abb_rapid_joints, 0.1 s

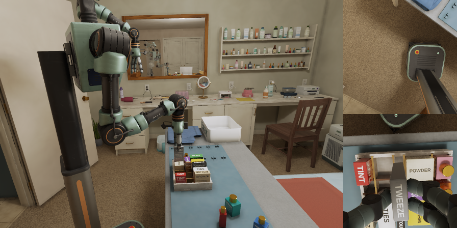R joints -12 -6 120 -6 -108 -63, 343 -218 193, 0 1 -100, 50 87 1, 13, tips 0 -16 145, 12 14 147, -12 15 146. L joints -4 145 128 -43 56 -65, 372 320 543, 0 0 -100, 0 -100 0, 126, tips 0 75 145, 12 -74 147, -12 -74 147. Torso joints 922. Base. Camera -117 -910 633, 50 81 -30, 85 -53 -3
T_ROB_R: MoveAbsJ [-11.7,-6.4,120.3,-6.4,-108.5,-63.5], vmax, fine, tool0;
T_ROB_R: g_MoveTo 12.8;
T_ROB_R: Set_thumb [0.0,-15.6,144.9];
T_ROB_R: Set_index [11.5,14.1,146.7];
T_ROB_R: Set_middle [-11.5,14.6,146.3];
T_ROB_L: MoveAbsJ [-3.8,145.3,128.3,-43.3,56.1,-64.8], vmax, fine, tool0;
T_ROB_L: g_MoveTo 126.1;
T_ROB_L: Set_thumb [0.0,75.1,145.4];
T_ROB_L: Set_index [11.5,-74.1,146.5];
T_ROB_L: Set_middle [-11.5,-74.1,146.5];
Set_torso [921.6];
Set_base [0.0,0.0,0.0];

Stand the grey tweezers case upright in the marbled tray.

T_ROB_R: MoveAbsJ [-11.6,-6.6,120.2,-6.7,-108.5,-63.6], vmax, fine, tool0;
T_ROB_R: g_MoveTo 0.0;
T_ROB_R: Set_thumb [0.0,-8.0,142.4];
T_ROB_R: Set_index [11.5,8.0,144.9];
T_ROB_R: Set_middle [-11.5,8.6,144.3];
T_ROB_L: MoveAbsJ [-3.7,144.9,128.2,-43.5,56.2,-64.7], vmax, fine, tool0;
Set_base [0.4,0.1,0.0];
